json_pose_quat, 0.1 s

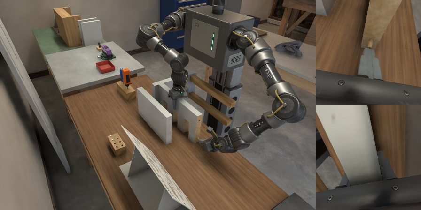R 336 64 140, 0 0 -100, 100 0 0, 35. L 336 294 41, 0 -82 -58, -100 0 -1, 0. Base. Camera 997 930 937, -42 -69 -59, -85 52 -1
{"right": {"position": [0.336, 0.064, 0.140], "rotation": [0.001, 0.706, 0.708, -0.001], "gripper": 0.035}, "left": {"position": [0.336, 0.294, 0.041], "rotation": [0.324, 0.625, -0.630, 0.327], "gripper": 0.000}, "base": [0.000, 0.000, 0.000]}

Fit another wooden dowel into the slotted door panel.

{"right": {"position": [0.336, 0.066, 0.140], "rotation": [0.000, 0.708, 0.707, -0.001], "gripper": 0.025}, "left": {"position": [0.336, 0.287, 0.042]}}
